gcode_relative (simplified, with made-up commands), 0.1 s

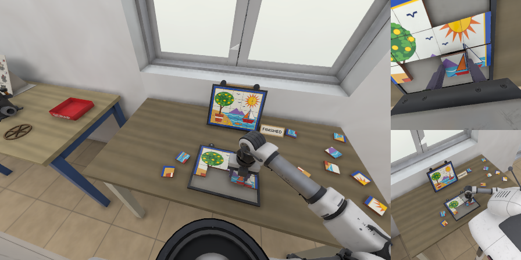R 597 -78 39, 0 -1 -100, 0 -100 1, 54. Base. Camera 248 21 634, 68 18 -71, 26 -97 0

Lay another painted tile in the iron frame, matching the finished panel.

G91 G1 X0.6 Y-0.4 Z-1.5 A0.0 B0.0 C0.0 S44.9
